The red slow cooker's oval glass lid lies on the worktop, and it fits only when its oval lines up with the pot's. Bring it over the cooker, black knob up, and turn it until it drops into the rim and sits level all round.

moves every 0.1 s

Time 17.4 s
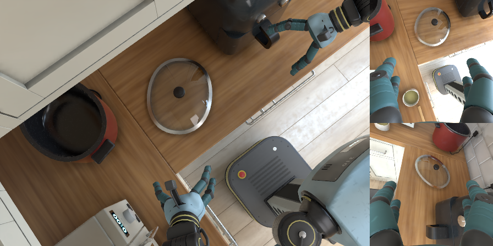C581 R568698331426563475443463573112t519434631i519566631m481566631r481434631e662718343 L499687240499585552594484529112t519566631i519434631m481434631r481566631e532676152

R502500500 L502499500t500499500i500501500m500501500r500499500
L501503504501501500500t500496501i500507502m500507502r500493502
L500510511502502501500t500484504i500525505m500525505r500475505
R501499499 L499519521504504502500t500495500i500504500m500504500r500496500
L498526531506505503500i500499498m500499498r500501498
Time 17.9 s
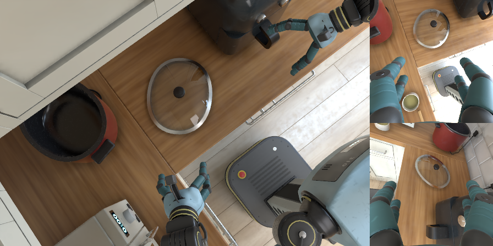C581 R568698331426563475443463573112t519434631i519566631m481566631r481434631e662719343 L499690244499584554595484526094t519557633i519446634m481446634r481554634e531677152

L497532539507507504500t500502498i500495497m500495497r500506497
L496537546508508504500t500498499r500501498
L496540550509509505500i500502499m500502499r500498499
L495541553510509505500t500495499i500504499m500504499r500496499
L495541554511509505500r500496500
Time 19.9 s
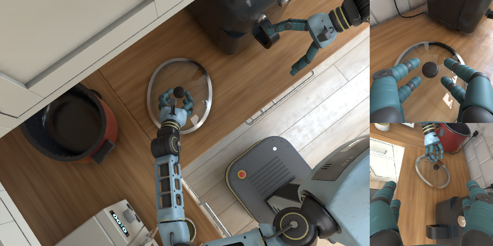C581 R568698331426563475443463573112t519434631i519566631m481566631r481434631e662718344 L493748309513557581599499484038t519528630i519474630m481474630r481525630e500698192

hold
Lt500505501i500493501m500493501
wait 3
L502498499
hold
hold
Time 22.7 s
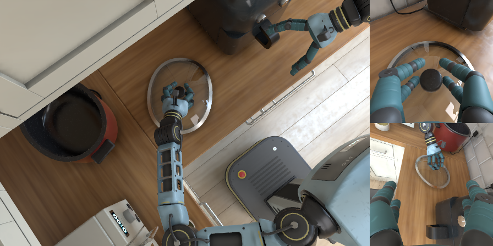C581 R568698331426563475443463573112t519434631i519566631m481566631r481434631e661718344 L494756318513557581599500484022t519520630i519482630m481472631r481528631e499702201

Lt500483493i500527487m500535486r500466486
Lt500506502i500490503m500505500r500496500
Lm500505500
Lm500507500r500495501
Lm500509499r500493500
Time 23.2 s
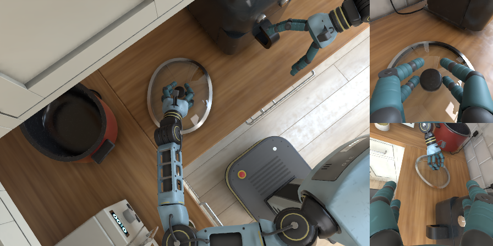C581 R568698331426563475443463573112t519434631i519566631m481566631r481434631e661718344 L494756318513557581599500484027t519522631i519479631m481472632r481527632e499702201

Lm500510499
Lm500510498r500492499
Lm500511497r500491498
Lm500512497r500490498
L501495500m500513497r500489498
L501486499m500514497r500489498
L500475499m500515496r500488497
L499464498500499501500m500515496r500486497
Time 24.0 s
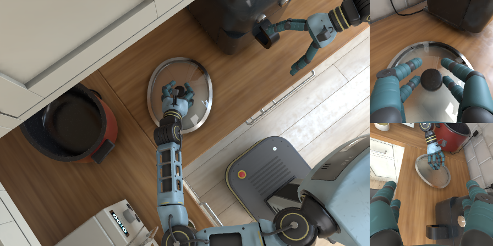C581 R567698331426563475443463573112t519434631i519566631m481566631r481434631e661718344 L494754318513558581599499484029t519523631i519477631m481473632r481528632e499701201

L498460497500497501500r500485496
L497461497500495500500m500516495r500484496
L497469498501495500500
L498480499m500517495r500483495
L500490499500498500500m500517495r500482495
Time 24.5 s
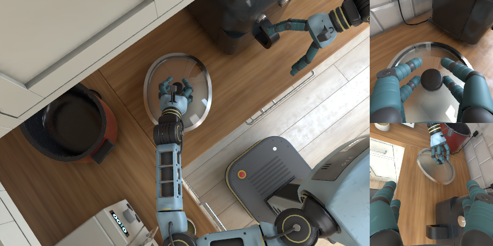C581 R568698331426563475443463573112t519434631i519566631m481566631r481434631e662718344 L492741318509557581599500489029t519523631i519477631m481474632r481528632e498697198

Lm500518494r500481494
Lr500480494
Lm500519494r500479493
Lr500479493
Lm500520493r500478492
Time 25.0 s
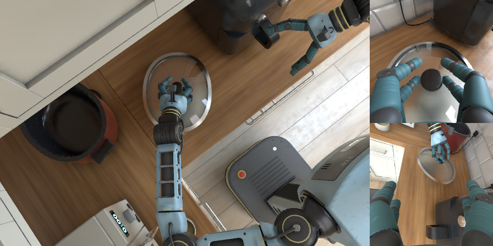C581 R567698331426563475443463573112t519434631i519566631m481566631r481434631e661718344 L492740318508558581600500490029t519523631i519477631m481474632r481527632e498696198

L501495499m500521493r500477492
L498486498500497500500
L494473497500494500500m500522493r500476492
L487459495500490500500m500523492r500476491
L481449493501487500500m500524492r500475491
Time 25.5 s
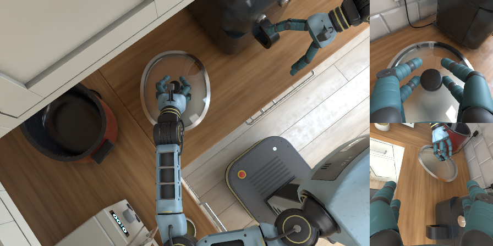C581 R567698331426563475443463573112t519434631i519566631m481566631r481434631e662718344 L490734317504558582600500495029t519523631i519477631m481473632r481527632e498694196

L472444490501485500500
L464443487501483500500m500525492r500474490
L456447485500483500500r500473490
L450451483500482500500m500526491
L446458481500482500500m500527491r500472489
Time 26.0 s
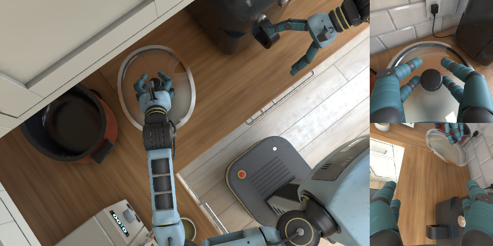C581 R567698331426563475443463573112t519434631i519566631m481566631r481434631e662718344 L474713313486557581598499518030t519523631i519477631m481473632r481527632e499689193

L442464480501482500500
L439471479501482500500m500528490r500471489
L437477478501482500500m500529490e497493506
L435483477500482500500r500470488
L434489477500482501500m500530489
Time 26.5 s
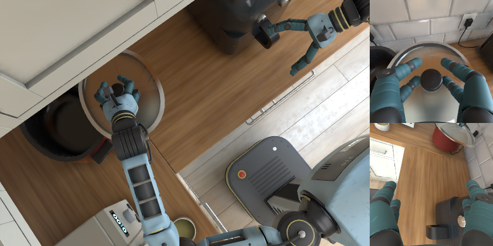C581 R567698331426563475443463573112t519434631i519566631m481566631r481434631e662718344 L451702305469557576592498539030t519523631i519477631m481473632r481527632e498686195

L434495477500482501500r500469487
L434500477500482501500m500531488
L434504477500482500500r500468487
L436508477500483500500m500532487r500467486
L441511479500485500500m500533487
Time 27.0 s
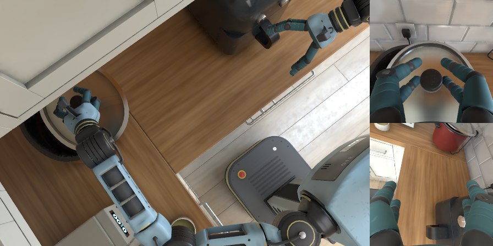C581 R567698331426563475443463573112t519434631i519566631m481566631r481434631e662718343 L420702296451557566579497561030t519523631i519477631m481473632r481526632e497686202

L449512481500487501500r500466486
L460511485m500534486r500466485
L471509488
L483505492m500535486r500465485
Lm500535485r500464484
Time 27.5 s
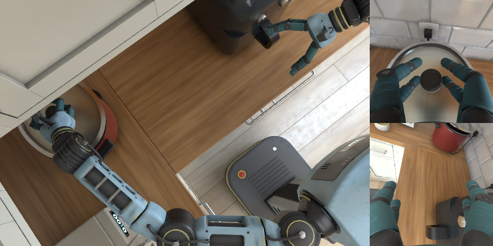C581 R567698331426563475443463573112t519434631i519566631m481566631r481434631e662718343 L404707290444557560572497570030t519523631i519477631m481473632r481526632e496687211

Lm500536485
hold
Lm500537484r500463483
hold
Lm500538483r500462482
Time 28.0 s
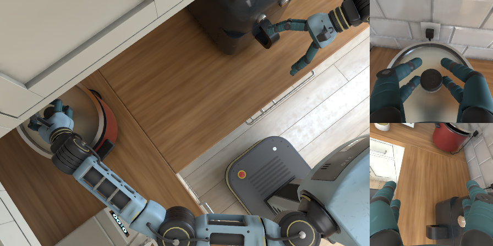C581 R567698331426563475443463573112t519434631i519566631m481566631r481434631e662718343 L402707290443557560571498570030t519523631i519477631m481474632r481526632e496687212

L503499500
L503500500r500461481
L503502500499501500500m500539482
L503502500r500460481
L503503500m500540481
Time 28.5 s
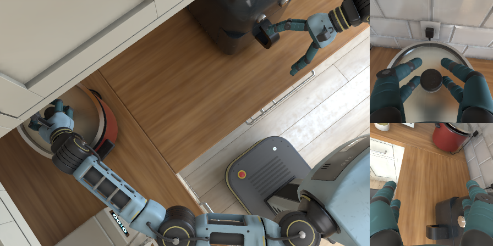C581 R567698331426563475443463573112t519434631i519566631m481566631r481434631e662718343 L402708290443557560572498570030t519523631i519477631m481474632r481526632e496687213

L503503500499501501500
L503504499
L503504499
L503504499500500500500
L503504499
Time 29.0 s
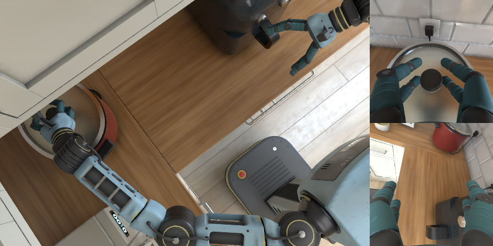C581 R567698331426563475443463573112t519434631i519566631m481566631r481434631e662718343 L402711290444557560572499569030t519523631i519477631m481474632r481526632e496688212

L503504499
L503504499
L503504499
L503503499
L503503499
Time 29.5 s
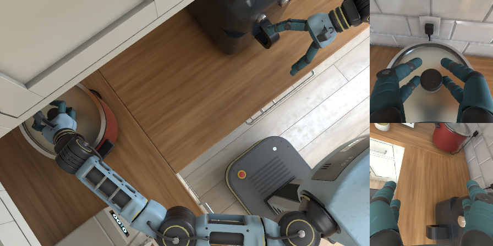C581 R567698331426563475443463573112t519434631i519566631m481566631r481434631e662718343 L402713290444557560572499569030t519523631i519477631m481474632r481526632e496689212

hold
L502503500
hold
hold
L501500500500500500500
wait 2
